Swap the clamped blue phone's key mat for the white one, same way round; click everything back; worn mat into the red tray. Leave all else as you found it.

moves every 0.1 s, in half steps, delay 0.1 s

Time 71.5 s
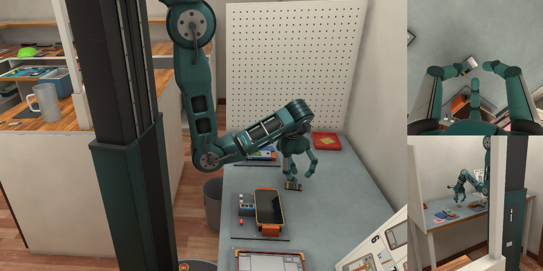C528 R571642457525597493524487404034t500475653i522513653m478513652e499608437

hold
R500500500
R500504500
R500510500
R500512500
R500512500
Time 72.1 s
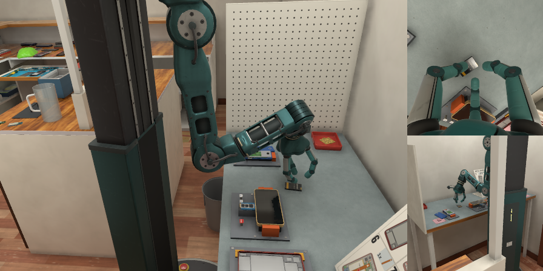C528 R571643457525597493524487404034t500475653i522513653m478513652e499608437

R500512500
R500510500
R498510499
R498512499
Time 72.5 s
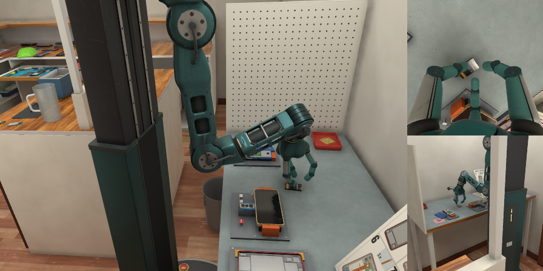C528 R571646457525597493524487404034t500475653i522513653m478513652e498608437

R500512500
R500510500
R500510500
R500512500
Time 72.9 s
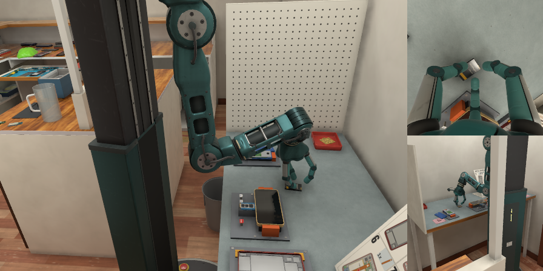C528 R570648457525597493524487404034t500475653i522513653m478513652e497608437

R500512500
R500510500
hold
hold
